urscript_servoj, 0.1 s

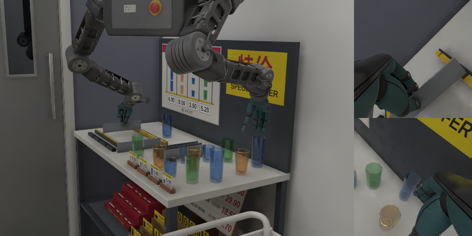R joints -58 2 17 138 32 -55 -10, 195 -284 190, -13 20 -97, 99 -2 -14, 96, tips 15 -12 123, 21 106 124, 4 106 125, -13 107 122. L joints -2 42 -27 82 -7 -68 91, 414 513 61, -8 17 -98, -51 -85 -11, 0, tips 15 -40 124, 23 -54 125, 7 -53 125, -10 -42 56. Torso joints 642. Base. Camera -1128 -829 519, 82 54 -20, 55 -83 1
servoj([-1.0199, 0.0397, 0.2993, 2.4141, 0.5668, -0.9548, -0.1810]) # right
rq_move(0) # right
set_thumb([0.015, -0.012, 0.123]) # right
set_index([0.021, 0.106, 0.124]) # right
set_middle([0.004, 0.106, 0.125]) # right
set_ring([-0.013, 0.107, 0.122]) # right
servoj([-0.0268, 0.7390, -0.4633, 1.4232, -0.1266, -1.1849, 1.5938]) # left
rq_move(255) # left
set_thumb([0.015, -0.040, 0.124]) # left
set_index([0.023, -0.054, 0.125]) # left
set_middle([0.007, -0.053, 0.125]) # left
set_ring([-0.010, -0.042, 0.056]) # left
set_torso([0.642])
set_base([0.000, 0.000, 0.0000])

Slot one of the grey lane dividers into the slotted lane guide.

servoj([-0.0194, 0.7245, -0.4700, 1.3950, -0.1389, -1.1688, 1.6004]) # left
set_thumb([0.017, -0.055, 0.117]) # left
set_index([0.021, -0.047, 0.122]) # left
set_middle([0.006, -0.046, 0.122]) # left
